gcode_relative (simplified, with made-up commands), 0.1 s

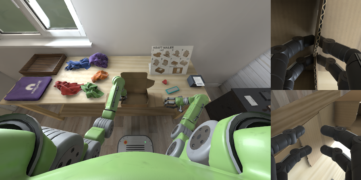R 417 -275 862, 17 73 -66, 17 64 75, 23, tips 18 -24 145, 18 15 143, -18 15 143, -18 -15 143. L 490 117 834, 0 0 -100, 0 100 0, 0, tips 18 5 146, 18 -7 145, -18 -6 146, -18 6 146. Base. Head 0 58. Camera 100 -1 1602, 53 0 -85, -1 -100 0

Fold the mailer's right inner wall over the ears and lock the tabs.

T1 G91 G1 X-0.1 Y-12.0 Z-14.5 A1.3 B-1.0 C-1.4 S27.8
T1 M100 (thumb) 0.0 -8.6 2.1
T1 M100 (index) 0.0 15.0 4.3
T1 M100 (middle) 0.0 15.0 4.3
T1 M100 (ring) 0.0 -15.0 4.3
